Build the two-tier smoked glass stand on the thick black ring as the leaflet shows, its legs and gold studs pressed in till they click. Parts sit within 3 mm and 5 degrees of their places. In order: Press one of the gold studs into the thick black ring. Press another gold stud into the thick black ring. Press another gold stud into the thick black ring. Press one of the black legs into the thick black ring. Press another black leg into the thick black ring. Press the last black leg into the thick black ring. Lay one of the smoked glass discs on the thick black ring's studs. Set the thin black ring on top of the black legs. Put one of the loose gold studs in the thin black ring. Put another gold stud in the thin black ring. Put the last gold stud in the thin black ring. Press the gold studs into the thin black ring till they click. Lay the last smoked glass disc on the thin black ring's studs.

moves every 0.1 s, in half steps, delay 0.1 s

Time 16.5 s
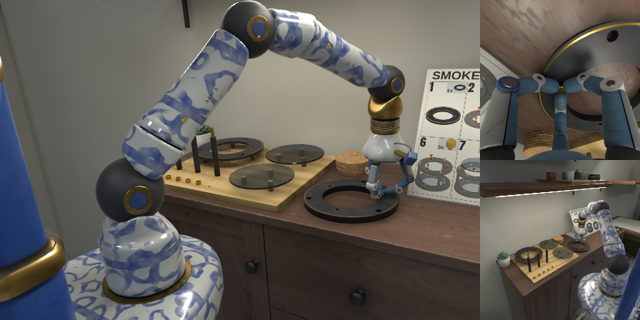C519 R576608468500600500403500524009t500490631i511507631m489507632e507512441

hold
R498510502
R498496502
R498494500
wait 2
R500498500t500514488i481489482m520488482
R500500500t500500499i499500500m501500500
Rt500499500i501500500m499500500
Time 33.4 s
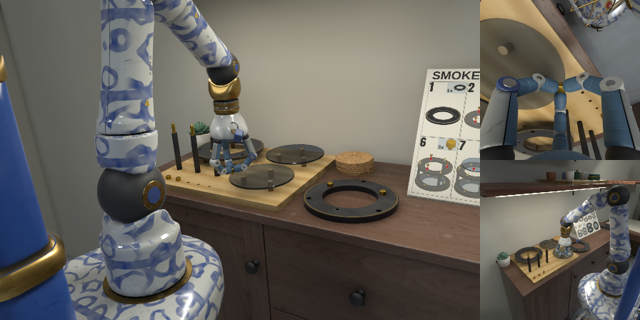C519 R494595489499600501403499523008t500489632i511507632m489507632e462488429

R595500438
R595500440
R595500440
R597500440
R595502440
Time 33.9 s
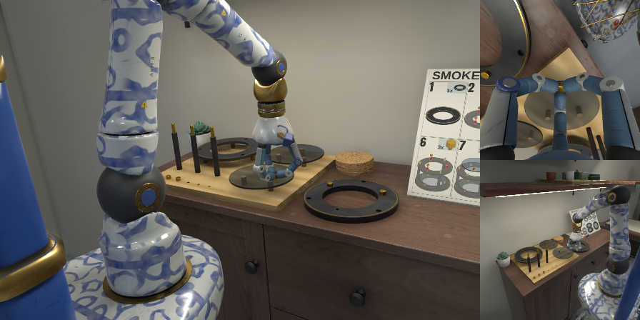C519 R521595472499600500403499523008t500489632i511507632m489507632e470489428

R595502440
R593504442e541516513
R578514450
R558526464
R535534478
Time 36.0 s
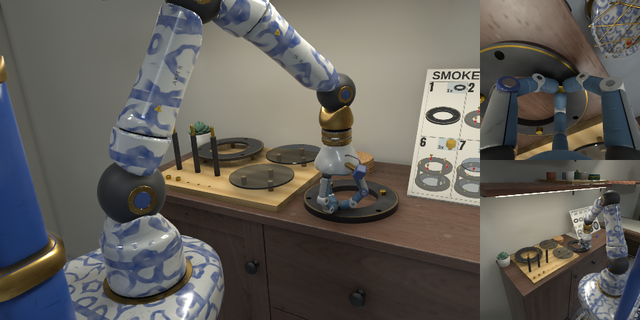C519 R547608455500600500403500523008t500489631i511507632m489507632e486496433

R498522500
R498528500
R498526500
Ri469482461
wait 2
R498510500
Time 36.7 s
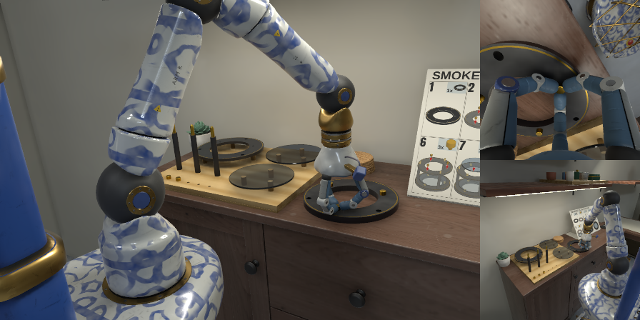C519 R547608455500600500403500523009t500489631i511507631m489507631e487496433

R498496500
R498494500
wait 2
Rt500514489i480489483m520489483
R500498500t500500499i499500500m501500500
R500500500t500499500i501500500m499500500
Rt500498500i501501500m499501500
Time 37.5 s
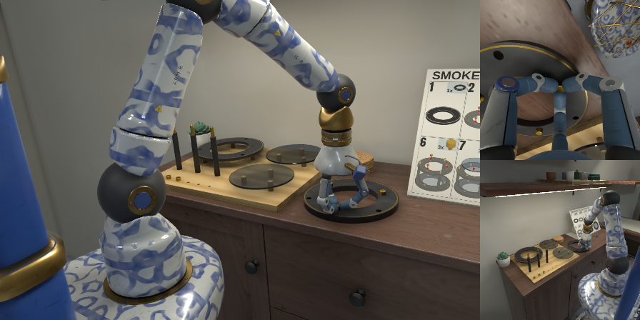C519 R547608455500600500403500523009t500488632i511506632m489506632e486496433

Rt500498500i502501500m498501500
Rt500497500i502501500m498501500
Rt500493500i506504500m494504500
Rt500494500i504503500m495503500
Rt500499500i501501500m499501500
R500486500t500497500i503502500m497502500
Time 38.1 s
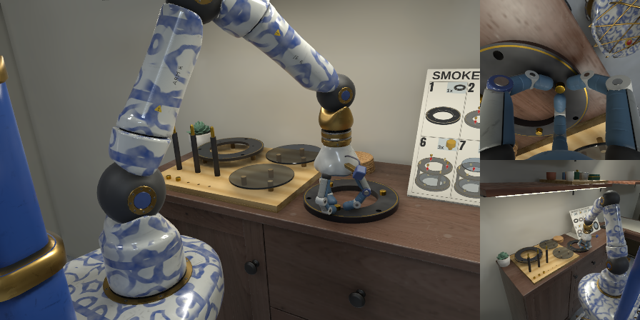C519 R547608455500600500403500523023t500480632i517510632m483510632e486496433

R498464500t500492501i508504500m492505500
R487442511t500490501i509505500
R471428529
R453430547i503502500
R439442558500502502500
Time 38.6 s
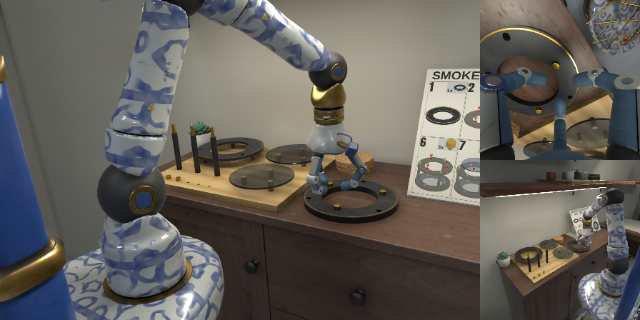C519 R541594460500600500403500523041t500471633i525514633m476514632e477492429

R433454565500506502500
R428460567500508502500
R428462567500510500500
R428462569500510500500
R428462569502512502500
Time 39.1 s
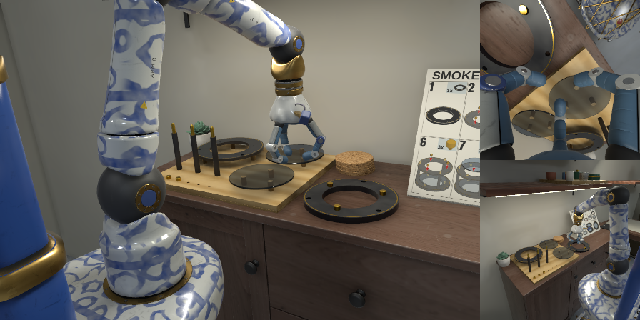C519 R525583476501600500405501530042t500471633i525514633m475514632e468489428

R430462567502512502500
R430462569500510502500
R428466569500510502500
R428470571502510502500
R426474570502510500500
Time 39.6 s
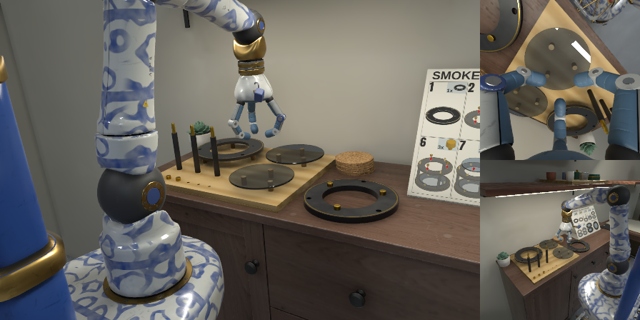C519 R506574494500600500408500539042t500471633i525514633m475514632e463489428

R424480572500510500500
R424486572500512500500
R428492569500512502500
R435494563502510502500
R446498552502506502500
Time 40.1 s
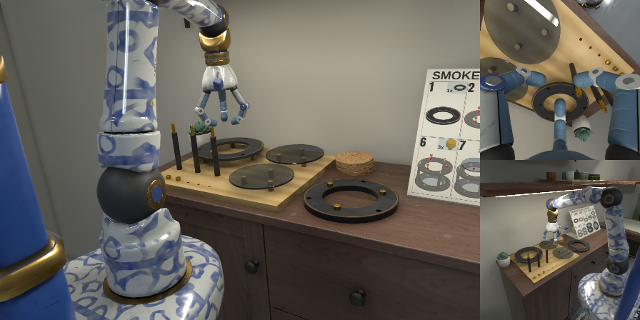C519 R486570513500600500413501549042t500471633i525514633m475514632e462490436

R458500538
R475500523
hold
hold
hold
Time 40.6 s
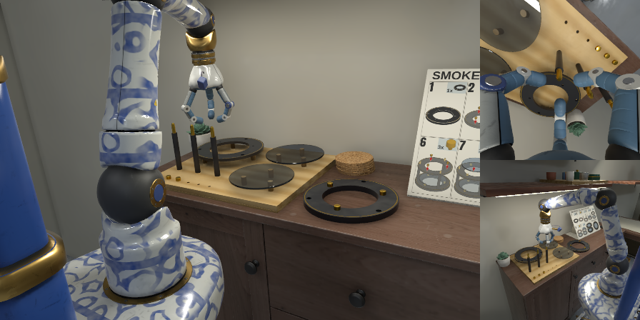C519 R479569520500600500414500550042t500471633i525514633m475514632e462492442

R500502500t500503500
R502516498t500507500i496498500m504498500
R502536498
R502558498i496498500m504498500
R500574498t500503500i496497500m504497500
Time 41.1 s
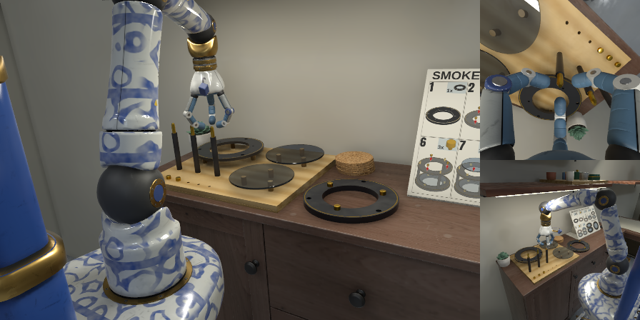C519 R479575520500600500413499550034t500477633i522513633m478513632e462492442

R500576498t500501498i496497498m504497498
R500566498t500508495i487492492m513492492
R500548500t500499500i499500500m501500500
R500530500t500504498i493496497m507496497
R500516498t500508497i490495495m510495495
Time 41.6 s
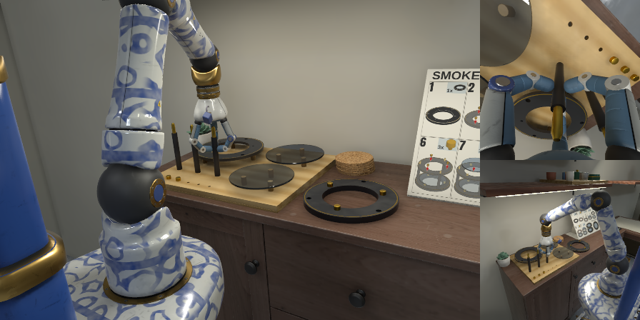C519 R479592520500600500413499550019t500481631i515508630m486508630e464495447

R500508498t500510495i488493493m512493493
R500502500t500497503i506504504m494503504
Rt500495503i508505505m492504505
Rt500507497i491495495m509495495
Rt500520486i475486478m524486478
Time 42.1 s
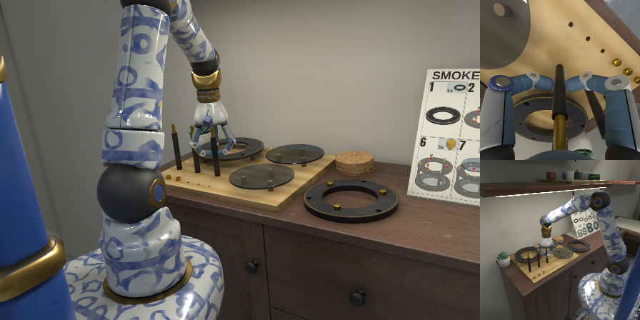C519 R479593520500600500413499550021t500481632i516509632m484509632e465495448

Rt500527477i468481462m532482462
Rt500524480i471483466m529484466
Rt500523480
hold
Rt500523479i471483464m529483465
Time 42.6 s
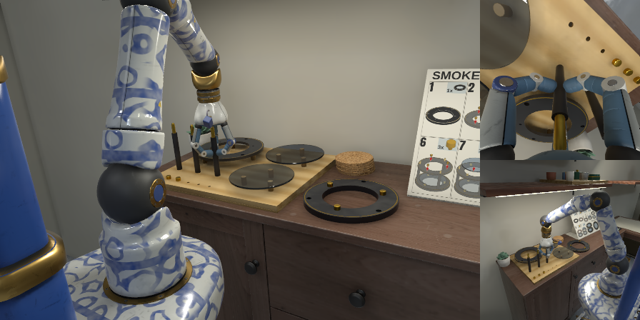C519 R479593520500600500413499550011t500486631i512507630m489507630e465495448

hold
hold
R500482500
R502464498
R509448493
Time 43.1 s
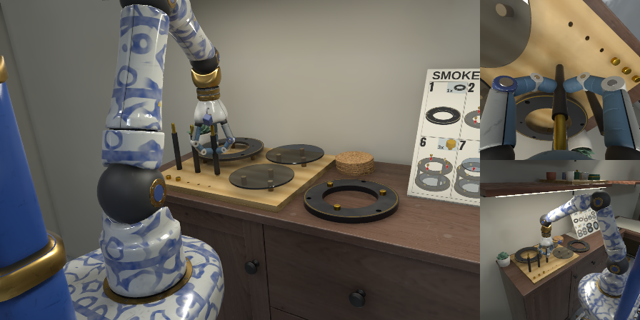C519 R479590520500600500413499550011t500487631i512507631m489507630e464494447

R520440484
R546450463
R571470443
R584488435
R586496433
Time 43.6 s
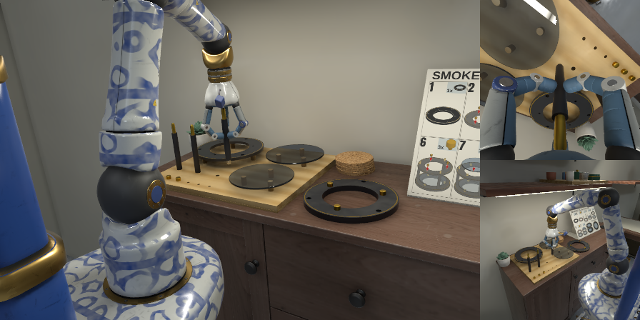C519 R490579511499600501413499550011t500487631i512507631m489507630e464491439

R584500433
R586500433
R586500435
R584500433
R584500433
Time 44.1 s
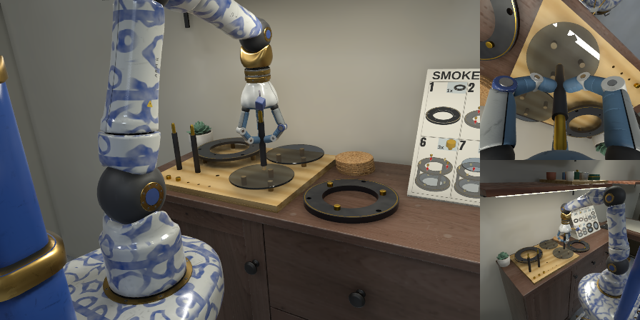C519 R515579491499600501413499550011t500487631i512507631m489507630e467490431

R584498433
R586500433
R586500433500502498500
R586498433
R584498433
